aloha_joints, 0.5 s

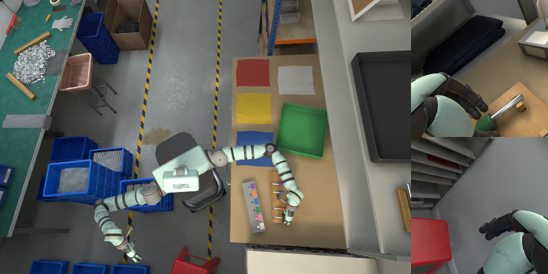R joints 143 136 -82 127 138 -108 58, 378 -423 197, 0 0 -100, 100 0 0, 81, tips 13 -10 103, 18 89 104, 3 90 105. L joints 72 89 -49 82 -80 66 141, 622 387 26, -5 -17 -98, -87 49 -4, 27, tips 13 -20 105, 17 -59 106, 3 -59 105. Torso joints 92. Base. Camera 565 115 1592, -38 7 -92, 47 87 -13
[1.261, 1.560, -0.849, 1.437, -1.405, 1.147, 2.459, 0.33, 0.013, -0.020, 0.105, 0.017, -0.059, 0.106, 0.003, -0.059, 0.105, 2.493, 2.379, -1.433, 2.223, 2.406, -1.893, 1.010, 1.00, 0.013, -0.010, 0.103, 0.018, 0.089, 0.104, 0.003, 0.090, 0.105, 0.092, 0.000, 0.000, 0.000]

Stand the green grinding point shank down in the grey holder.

[1.283, 1.567, -0.889, 1.438, -1.381, 1.128, 2.454, 0.22, 0.013, -0.025, 0.105, 0.017, -0.053, 0.106, 0.003, -0.055, 0.106, 2.493, 2.379, -1.433, 2.223, 2.405, -1.893, 1.010, 1.00, 0.013, -0.010, 0.103, 0.018, 0.089, 0.104, 0.003, 0.090, 0.105, 0.092, 0.000, 0.000, 0.000]
